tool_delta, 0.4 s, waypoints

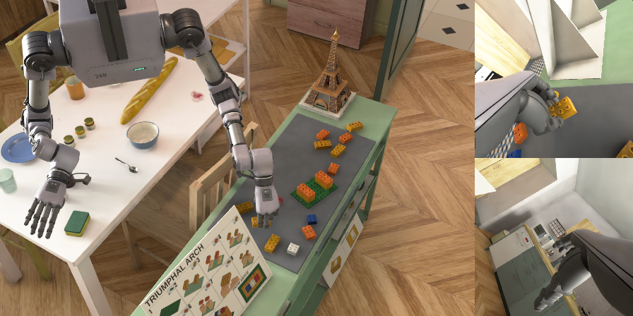R -583 1253 925, -31 71 -63, 18 -61 -77, 96, tips 15 -12 123, 26 105 124, 5 106 125, -16 106 122, -40 102 103. L 45 1492 1122, 0 100 0, -11 0 99, 25, tips 13 -25 124, 22 -64 126, 5 -65 125, -11 -40 60, -27 -38 54. Base. Camera 2356, -2 72 69, 100 3 0

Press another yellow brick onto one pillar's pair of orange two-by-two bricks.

R500500500500500500500 L440543484499500537485t507458480i498523490m500520491r500499497l500499498 B500500500
